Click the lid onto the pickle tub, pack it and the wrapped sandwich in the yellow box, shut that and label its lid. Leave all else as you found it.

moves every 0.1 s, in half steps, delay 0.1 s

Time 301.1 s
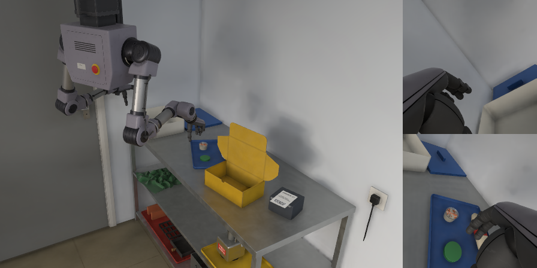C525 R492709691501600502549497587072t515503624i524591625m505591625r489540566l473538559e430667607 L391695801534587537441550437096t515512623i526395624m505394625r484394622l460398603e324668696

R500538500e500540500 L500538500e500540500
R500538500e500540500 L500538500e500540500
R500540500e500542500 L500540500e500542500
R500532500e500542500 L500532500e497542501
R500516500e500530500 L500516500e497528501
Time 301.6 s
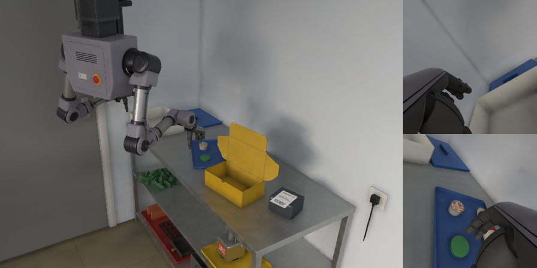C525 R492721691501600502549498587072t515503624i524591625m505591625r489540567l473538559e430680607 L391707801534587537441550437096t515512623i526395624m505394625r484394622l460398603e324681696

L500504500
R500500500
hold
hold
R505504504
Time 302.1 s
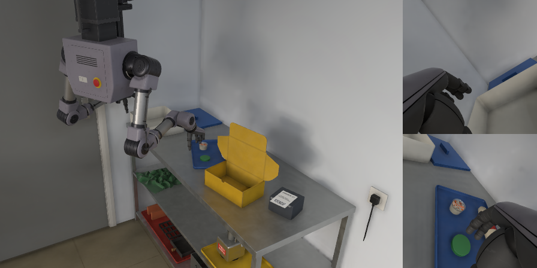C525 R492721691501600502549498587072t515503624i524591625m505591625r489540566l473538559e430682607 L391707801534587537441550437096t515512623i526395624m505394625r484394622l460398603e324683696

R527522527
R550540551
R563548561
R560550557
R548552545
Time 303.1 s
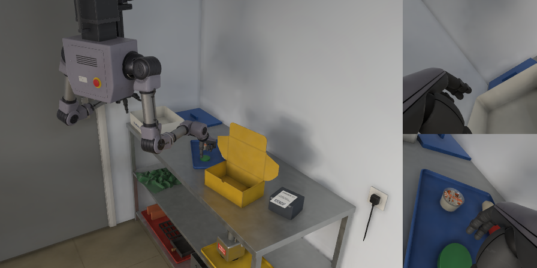C525 R509744708501600502549498587072t515503624i524591625m505591625r489540567l473538559e446685624 L391707801534587537441550437096t515512623i526395624m505394625r484394622l460398603e324683696

R500526500
hold
hold
hold
Rt500504500i500497500m500496500
Rt500506500i500495500m500495500
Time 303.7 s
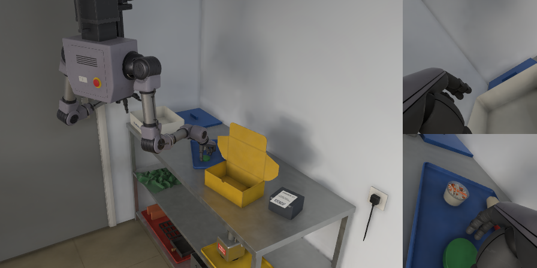C525 R509747708501600502549498587071t515504624i524590625m505590625r489540567l473538559e445685625 L391707801534587537441550437096t515512623i526395624m505394625r484394622l460398603e324683696

Rm500495500
Rt500505500i500495500m500495500
Rt500505500i500495500m500495500
Rt500505500i500495500m500495500
Rt500504500i500495500m500495500
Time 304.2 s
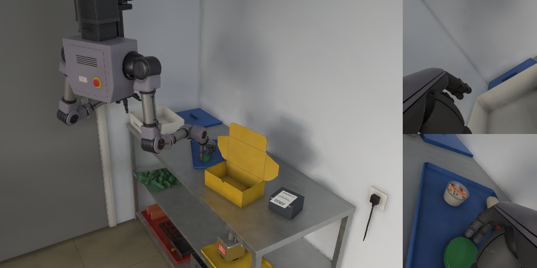C525 R509747708501600502549498587054t515512624i524582625m505582625r489540567l473538559e445685625 L391707801534587537441550437096t515512623i526395624m505394625r484394622l460398603e324683696

Rt500504500i500495500m500495500
Rt500499500i500501500m500495500
Rt500503500i500499500m500499500r500500499
Rt500508499i500497499m500499499r500500497l500500498
hold
R500484504500498500500t500508500i500496500m500497500r500500497l500500497
R502456514500494500500t501506500i500496500m500495500r500500497
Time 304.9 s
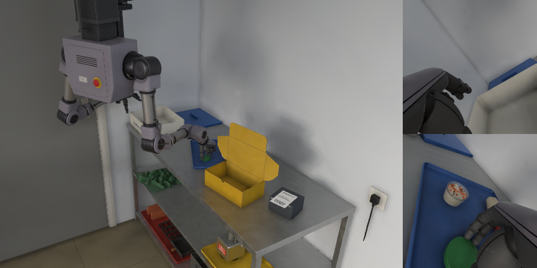C525 R509747708501600502549497587048t515515624i523579625m505579625r489540564l473538558e445685625 L391707801534587537441550437096t515512623i526395624m505394625r484394622l460398603e324683696

R509432539500484500500t500506500i500496500m500495500r500500497l500500498
R513424569500470500500t500506499i500495500m500495499r500500497l500500498
R523432591500466500500t500500501i500499500m500499500r500500505l500500504
R520464564499480502500t500501501i500497501m500497501
R509488524t500502501i500496501m500497501
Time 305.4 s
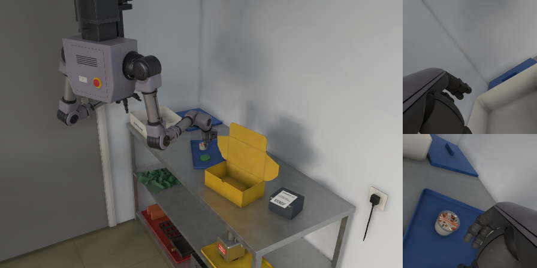C525 R512730724501600502530497595034t515523624i523573625m505572625r489540563l473537557e455684638 L391707801534587537441550437096t515512623i526395624m505394625r484394622l460398603e324683696

Rt500505500m500496500
R498502499500500500500t500505500i499494500m500495500
Rt500505500i499493500m500495500
Rt500505500i499493499m500495500
Rt500504500i499493500m500495500
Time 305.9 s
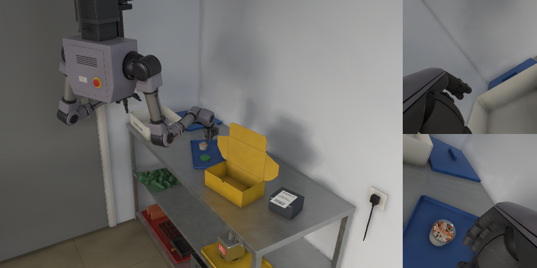C525 R513730725501600502529498596020t515530625i522564626m505565625r489540566l473538560e455684639 L391707801534587537441550437096t515512623i526395624m505394625r484394622l460398603e324683696

R500500500t500505500i499494500m500495500
Rt500505500i499494500m500495500
Rt500505500i499493500m500495500
Rt500505500i499493500m500495500
R497500497t499500500i500500499m500499500
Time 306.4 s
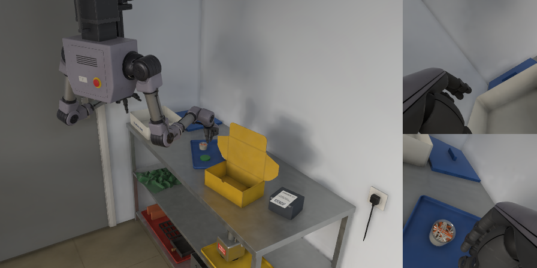C525 R513730725501600502529498596004t515537625i521554626m505558626r489540566l473538560e455684639 L391707801534587537441550437096t515512623i526395624m505394625r484394622l460398603e324683696

R477502463500510500500t500495500i501509500m500504500
R449506422500524500500t500491500i501513501m500509500
R434508403500528500500t500489500i501513500m500511500
R439506407500526500500t500488500i501511499m500511500
R464502442499518502500t500488500i501511499m500511500
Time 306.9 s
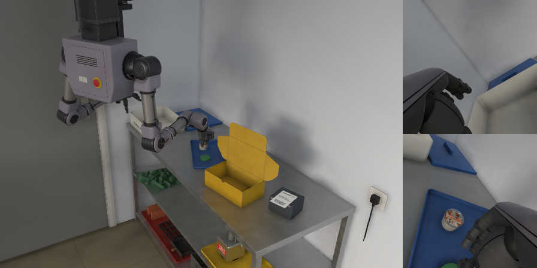C525 R502731709501600502544498590022t515528625i522566626m505566625r489540566l473538560e439685622 L390707801534587536441550436096t515512623i526395624m505394625r484394622l460398603e324683696

R486500478t500489500i501511500m500511500
Rt500489500i501511500m500511500
Rt500489500i501511500m500511500
Rt500489500i501511500m500511500
Rt500490500i501509500m500509500
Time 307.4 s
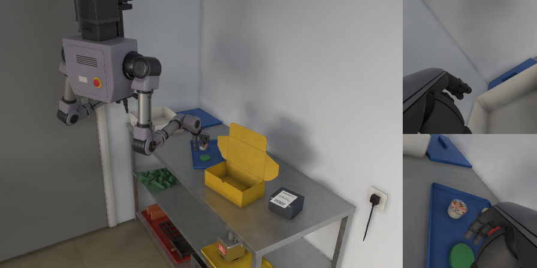C525 R499731704500600502549498587058t515511625i524583625m505584626r489540566l473538560e436685619 L391707801534587537441550437096t515512623i526395624m505394625r484394622l460398603e324683696

hold
hold
R509512504
R520524509
R526528511
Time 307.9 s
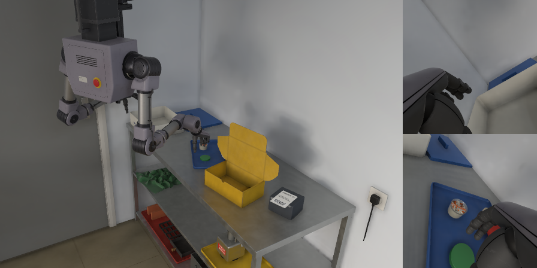C525 R500733704500600501549499587073t515502625i524590625m505591625r489540566l473538560e438685620 L391707801534587537441550437096t515512623i526395624m505394625r484394622l460398603e324683696

R526528511
R524526511
R522526510501500498500
R521530512
R517532510
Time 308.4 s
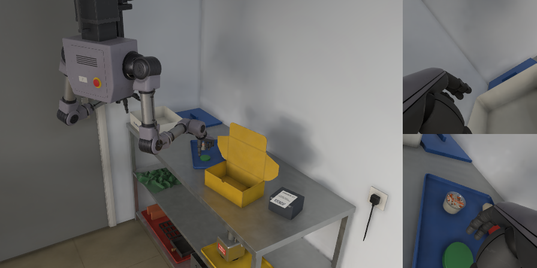C525 R507740707501600502548498587073t515502625i524590625m505591625r489540566l473538560e445685624 L391707801534587537441550437096t515512623i526395624m505394625r484394622l460398603e324683696

R511532505
R504532502
R500524500
R500512500
R500504500
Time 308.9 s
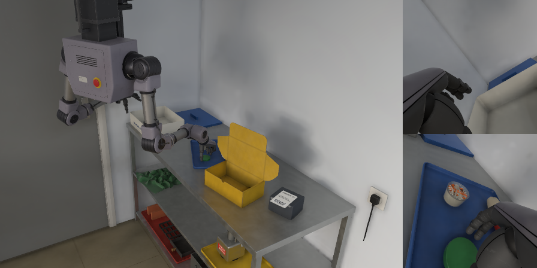C525 R509748708501600502548498587073t515502625i524590625m505591625r489540566l473538560e446685626 L391707801534587537441550437096t515512623i526395624m505394625r484394622l460398603e324683696

hold
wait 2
Rt500501500i500497500m500497500
Rt500503500i500495500m500495500
hold
Rt500503500i500495500m500495500
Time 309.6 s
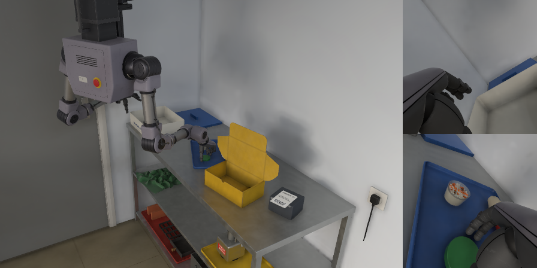C525 R509748708501600502549498587068t515504625i524587625m505587626r489540566l473538560e446685626 L391707801534587537441550437096t515512623i526395624m505394625r484394622l460398603e324683696

Rt500503500i500495500m500495500
Ri500495500m500495500
Rt500503500i500495500m500495500
Rt500503500i500495500m500495500
Rt500503500i500495500m500495500
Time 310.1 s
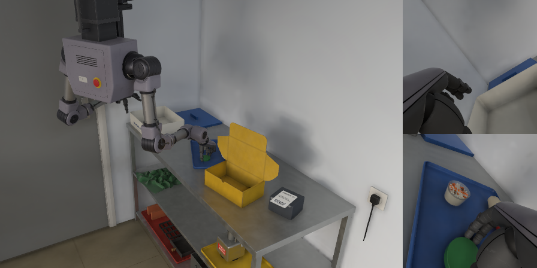C525 R509748708501600502549498587058t515507625i524580625m505581626r489540566l473538560e446685626 L391707801534587537441550437096t515512623i526395624m505394625r484394622l460398603e324683696

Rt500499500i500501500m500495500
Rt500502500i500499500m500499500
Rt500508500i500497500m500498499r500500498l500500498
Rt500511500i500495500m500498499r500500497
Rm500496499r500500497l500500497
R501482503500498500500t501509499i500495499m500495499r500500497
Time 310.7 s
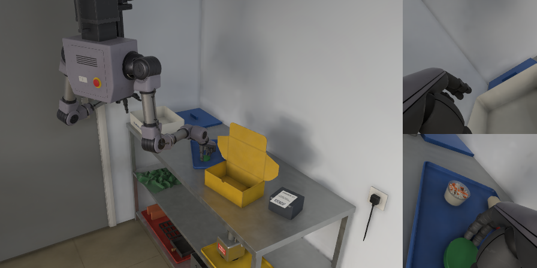C525 R509748708501600502549498587054t515509625i523578626m505578625r489540563l473538557e446685626 L391707801534587537441550437096t515512623i526395624m505394625r484394622l460398603e324683696

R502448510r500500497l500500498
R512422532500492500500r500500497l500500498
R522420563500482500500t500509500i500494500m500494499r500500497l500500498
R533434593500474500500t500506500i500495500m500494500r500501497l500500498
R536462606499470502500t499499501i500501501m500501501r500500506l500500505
